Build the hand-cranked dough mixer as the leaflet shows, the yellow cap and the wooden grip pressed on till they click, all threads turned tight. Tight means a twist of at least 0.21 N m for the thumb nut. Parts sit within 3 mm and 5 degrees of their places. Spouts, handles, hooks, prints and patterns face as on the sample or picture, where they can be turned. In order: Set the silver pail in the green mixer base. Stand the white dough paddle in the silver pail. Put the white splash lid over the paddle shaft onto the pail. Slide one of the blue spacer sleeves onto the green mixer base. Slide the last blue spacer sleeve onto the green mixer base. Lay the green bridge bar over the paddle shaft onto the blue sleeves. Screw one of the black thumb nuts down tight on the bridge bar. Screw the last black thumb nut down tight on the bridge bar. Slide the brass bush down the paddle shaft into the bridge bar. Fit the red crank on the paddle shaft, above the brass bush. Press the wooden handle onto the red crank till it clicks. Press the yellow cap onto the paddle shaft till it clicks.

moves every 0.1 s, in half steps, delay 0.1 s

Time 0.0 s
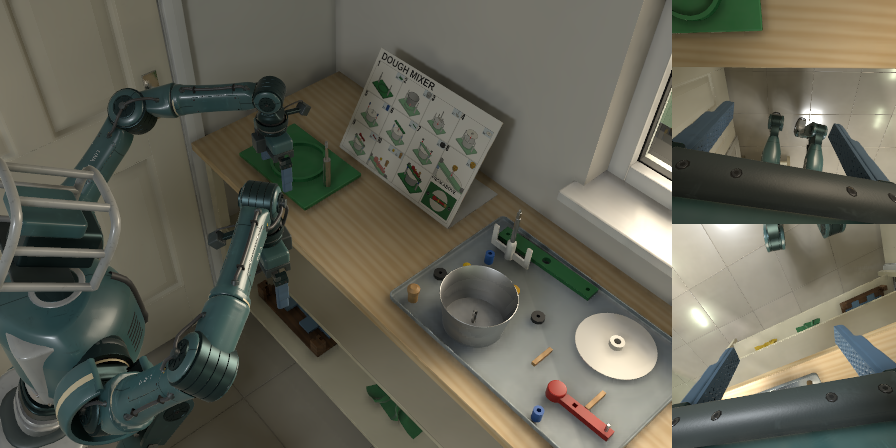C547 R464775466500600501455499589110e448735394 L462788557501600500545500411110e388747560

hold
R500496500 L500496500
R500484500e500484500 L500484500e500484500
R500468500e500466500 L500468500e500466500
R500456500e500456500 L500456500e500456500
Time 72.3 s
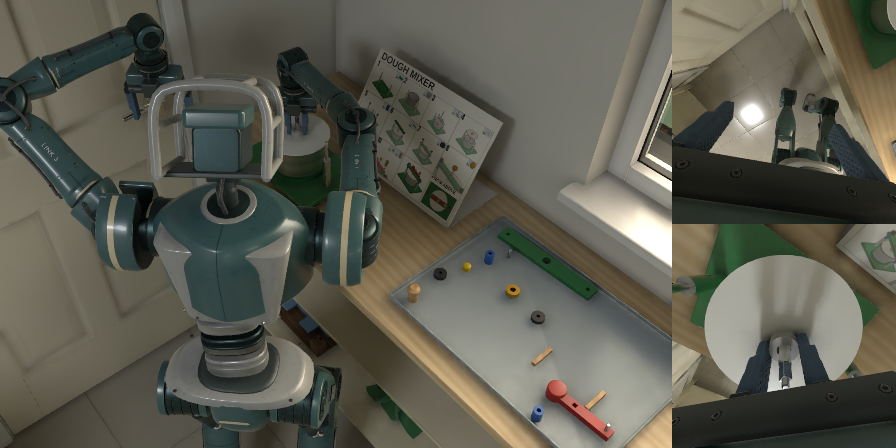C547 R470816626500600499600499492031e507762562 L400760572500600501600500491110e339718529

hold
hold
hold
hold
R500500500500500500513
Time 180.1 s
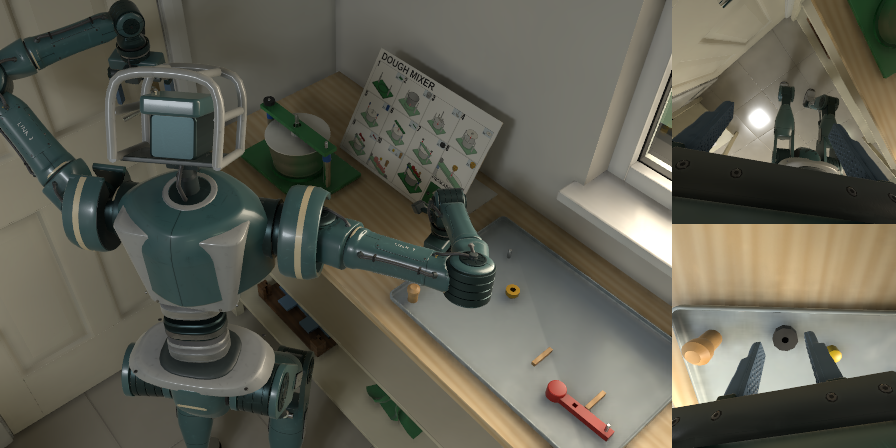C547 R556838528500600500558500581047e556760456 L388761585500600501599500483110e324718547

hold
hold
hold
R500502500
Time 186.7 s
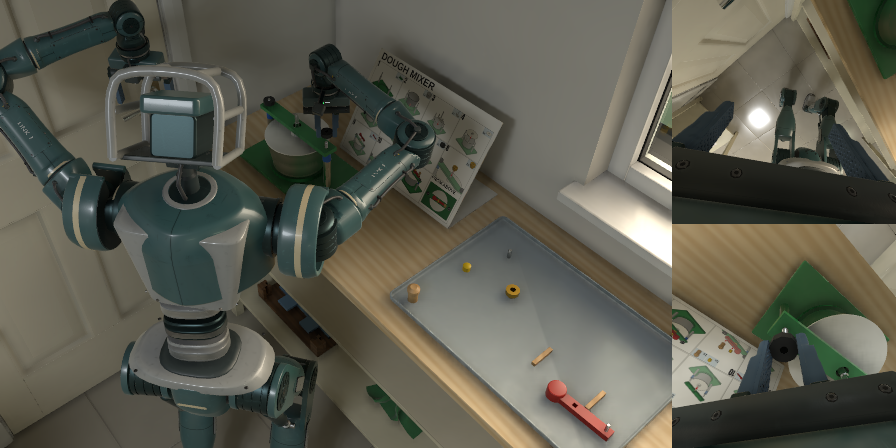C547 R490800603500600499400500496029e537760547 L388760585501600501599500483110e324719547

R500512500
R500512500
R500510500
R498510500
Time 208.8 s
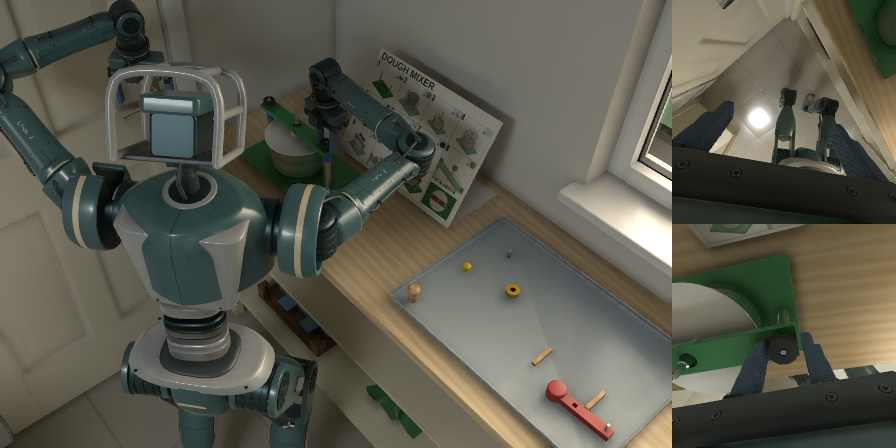C547 R490809604500600499581499441039e537767547 L388760585500600501599500483110e324718547

R500500500500392500500
R500500500502392500500
R500500500502390500500
R500500500500392498500
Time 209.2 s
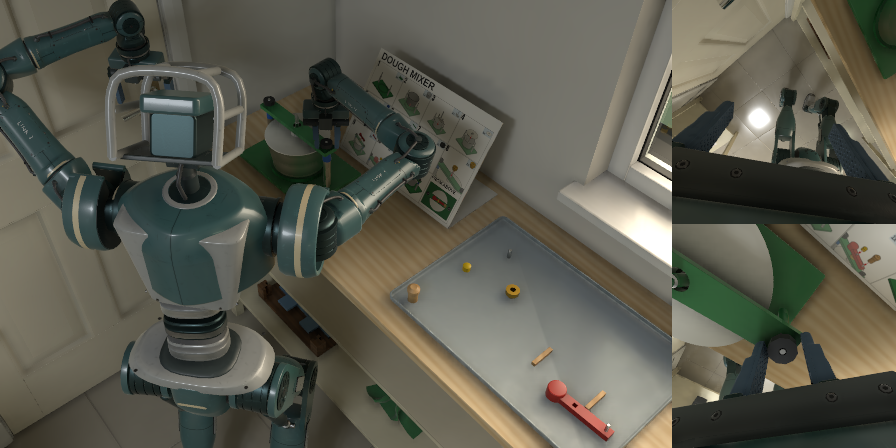C547 R490809604500600500600500508039e537767547 L388760585500600501599500483110e324718547

R500500500500392498500e502488500
R500500500500392500500
R500500500500390500500
R500500500500392500500
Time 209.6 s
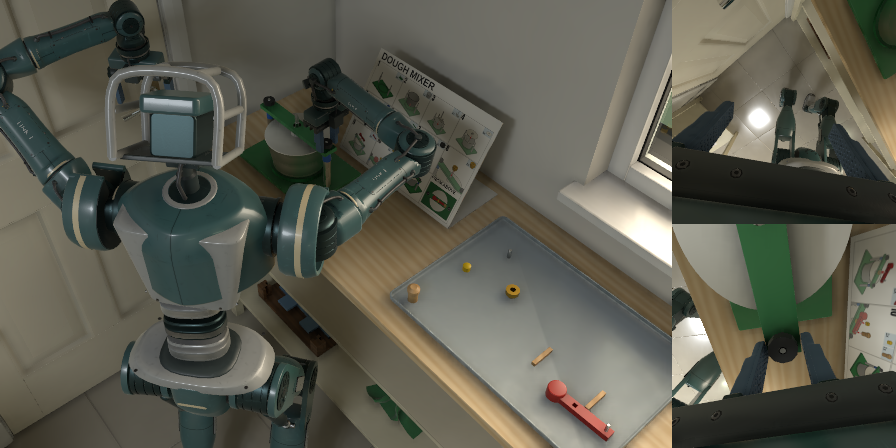C547 R490809604500600501555499583039e538766547 L388760585500600501599500483110e324718547

R500500500500392500500
R500500500500390498500
R500500500500392498500
R498500500500390500500
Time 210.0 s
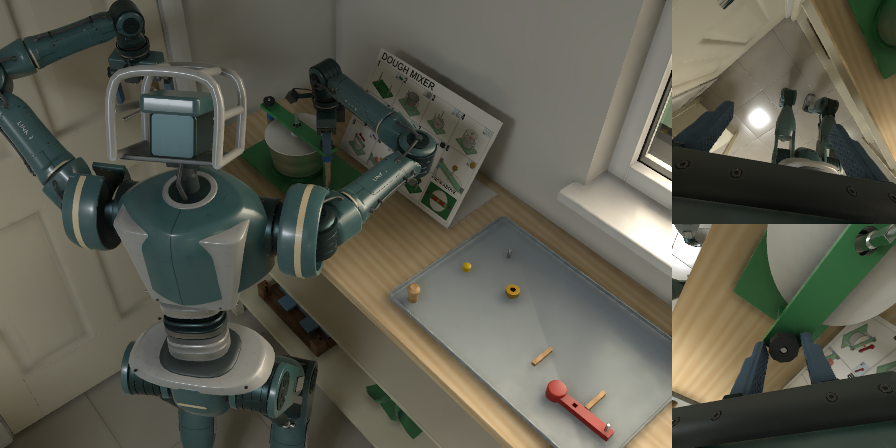C547 R490809604501600501478499598039e538766547 L388760585500600501599500483110e324718547

R498500500498392500500
R500500500500392498500
R500500500500394498500
R500500500500400500500
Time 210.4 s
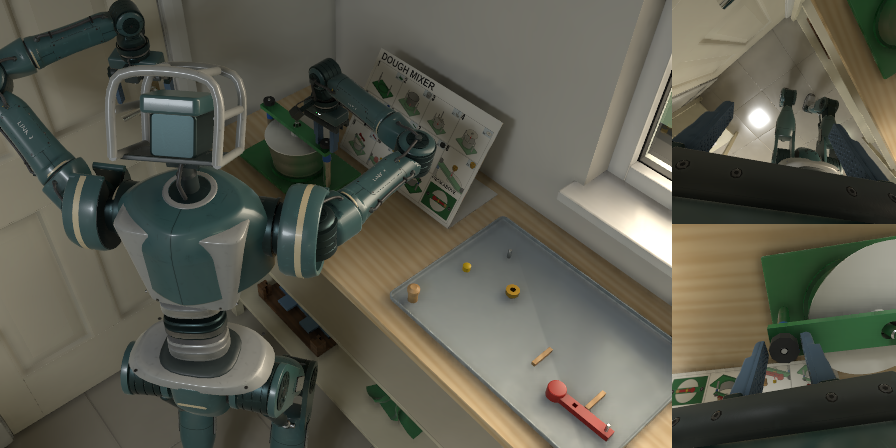C547 R489809604500600501421500561039e538766547 L388760585500600501599500483110e324718547

R500500500500412500500
R500500500500444500500
hold
R500500500500496500500
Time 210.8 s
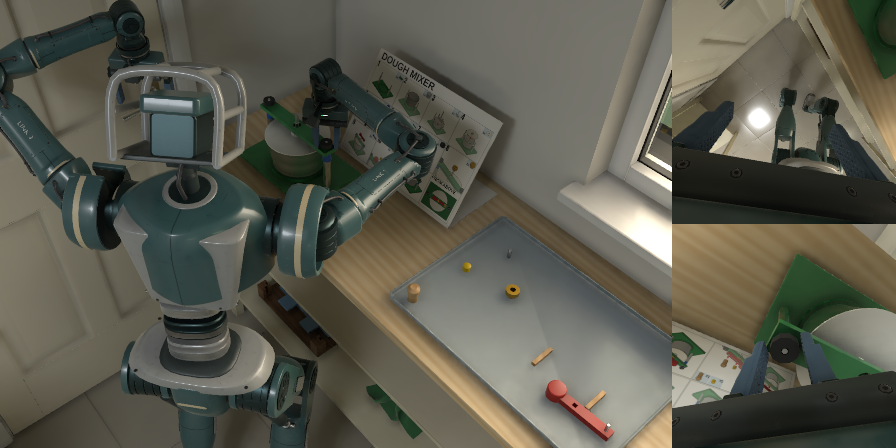C547 R489809604500600500401500512039e538766547 L388760585500600501599500483110e324718547

R500500500500500500461
hold
hold
R502500500
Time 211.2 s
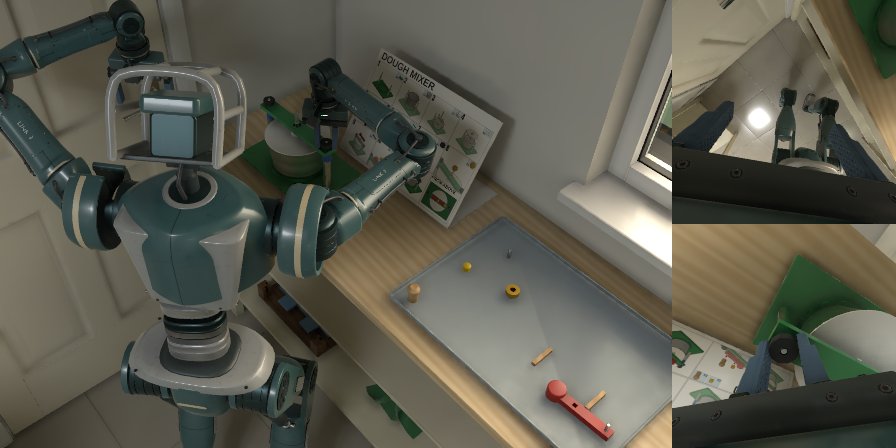C547 R489809604500600500401499512030e538766547 L388760585501600501599500483110e324718547

R502500500500502500500
R502500500500528500500
R502500500500560500500
R502500500500586500500
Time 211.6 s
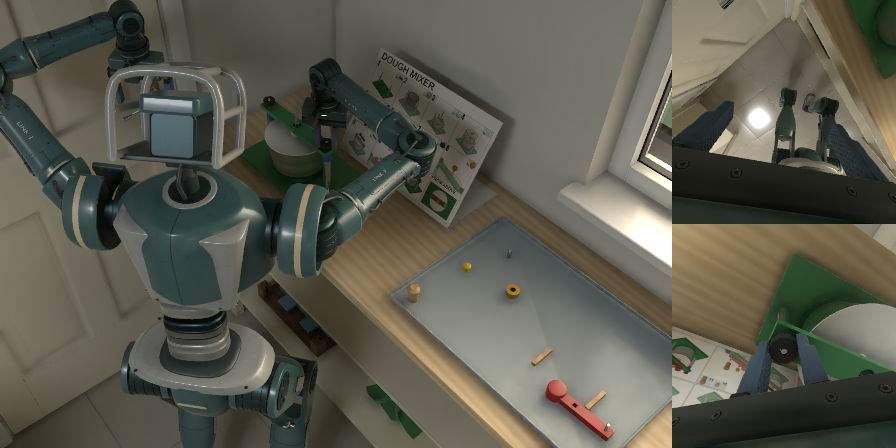C547 R489809604500600501405499533030e538766547 L388760585501600501599500483110e324718547

R502500500500602500500
R502500500500610500500
R502500500500610500500
R502500500500608502500
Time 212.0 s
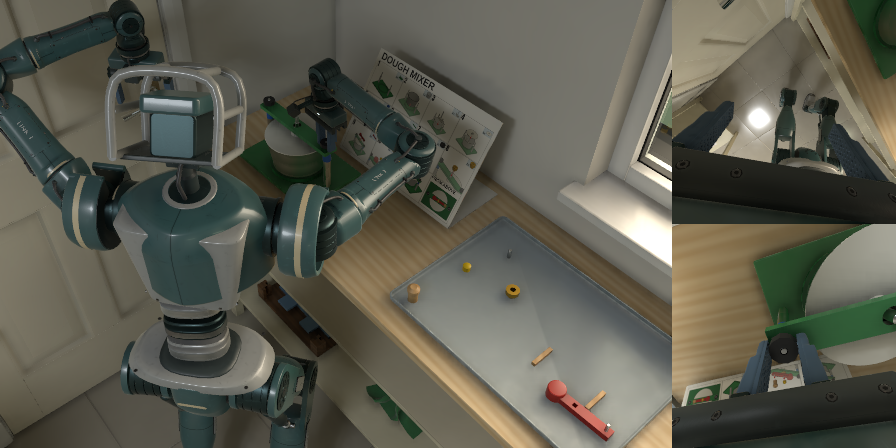C547 R489809604500600501454500589030e538767547 L388760585501600501599500483110e324718547

R502500500500610502500e504492498
R502500500500610500500
R502500500500612500500
R502500500500608500500
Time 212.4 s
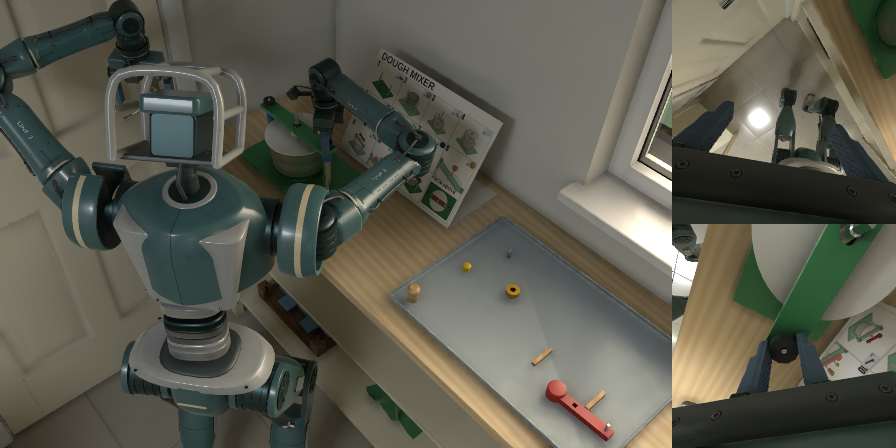C547 R489809604500600501533499594030e538766547 L388760585501600501599500483110e324718547

R502500500500608500500
R502500500500610500500
R502500500500610500500
R502500500500608500500
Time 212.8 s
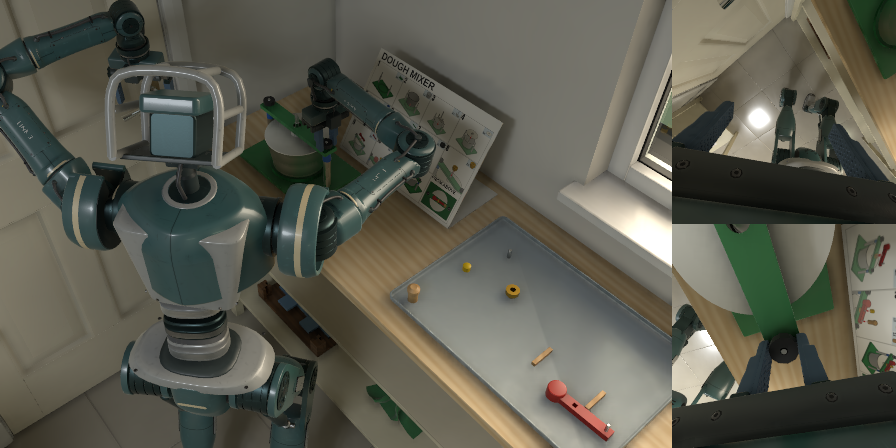C547 R489809604501600500591499542030e537766547 L388760585501600501599500483110e324718547

R502500500500610502500
R502500500500610502500
R502500500500610500500
R502500500500608500500
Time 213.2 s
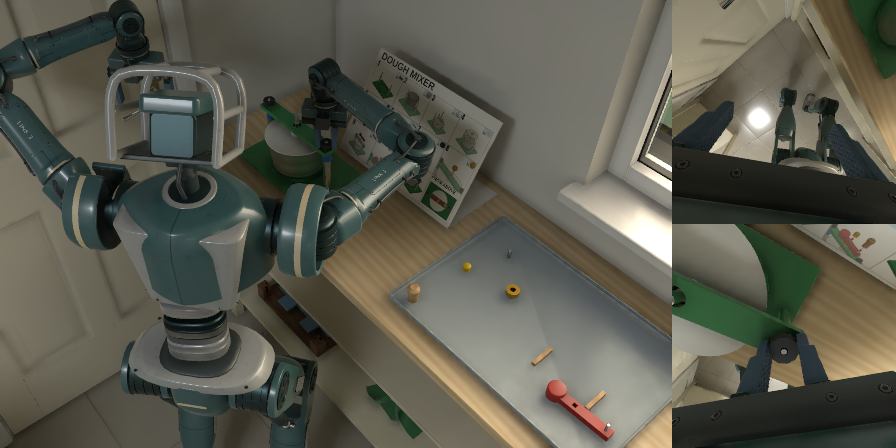C547 R489809604501600500596499473030e537767547 L388760585501600501599500483110e324718547

R502500500500608500500
R502500500500608500500
R502500500500610500500
R502500500500610500500e504494498
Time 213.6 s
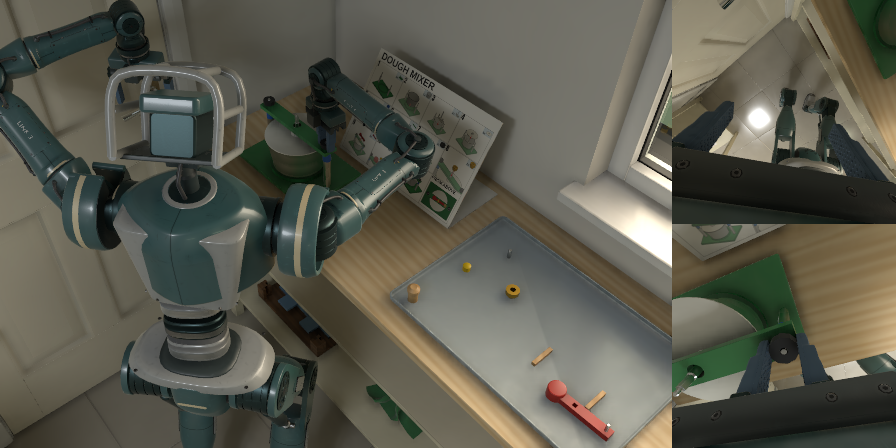C547 R489809604500600499538499407030e537768547 L388760585501600501599500483110e324718547

R502500500500608500500
R502500500500602500500
R502500500502586500500
R502500500502556500500
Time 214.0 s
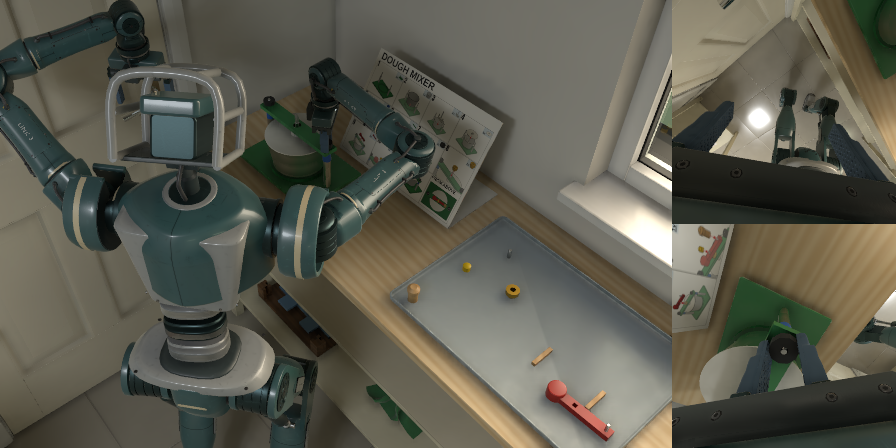C547 R489809604500600499474499404030e537767547 L388760585501600501599500483110e324719547

R502500500500522500500
hold
R502500500500500500500
hold
R502500500500500500510
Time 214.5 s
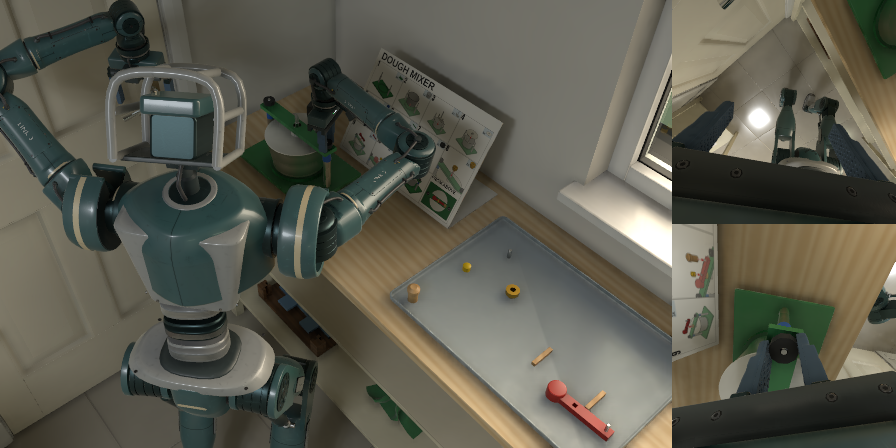C547 R489809604500600500457500410029e537767547 L388760585501600501599500483110e324719547

hold
hold
hold
R500500500500496500500
R500500500500472500500
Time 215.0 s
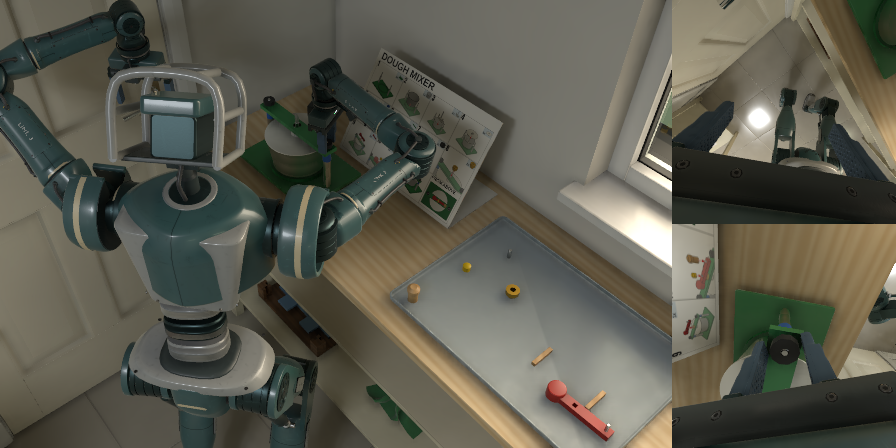C547 R490809604500600500457500409040e538767547 L388760585500600501599500483110e325719547

R500500500500440500500
R500500500500414500500
R500502500500398500500
R500502500500394500500
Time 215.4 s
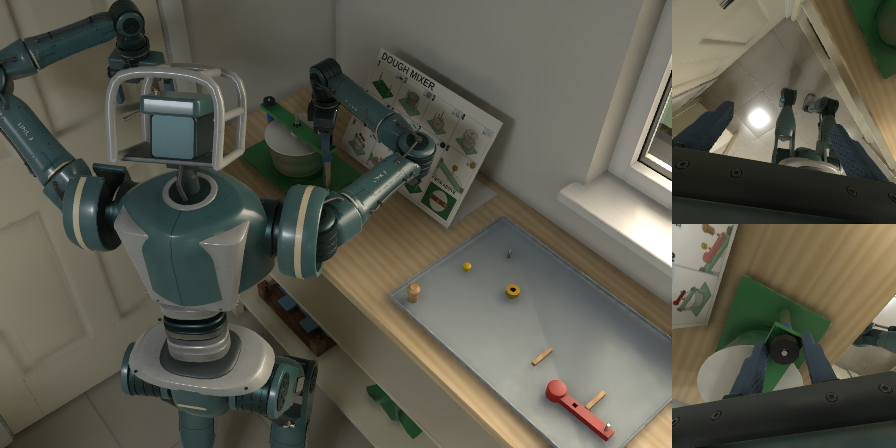C547 R490809604500600500495500400040e538767547 L388760585500600501599500483110e325719547

R500500500500392500500
R498500500500390500500
R498500500502392500500
R500500500502392500500
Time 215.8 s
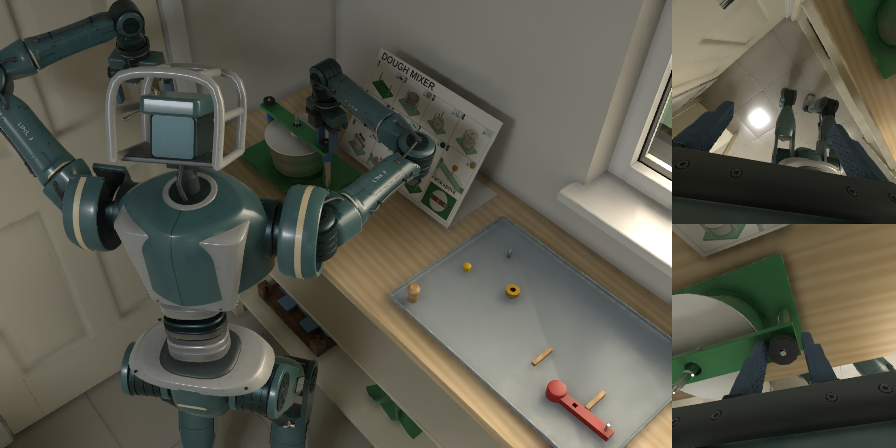C547 R489809604500600500575500434040e537767547 L388760585500600501599500483110e324719547

R502500500500392500500
R500500500500392498500
R498500500500392500500
R500500500500390500500
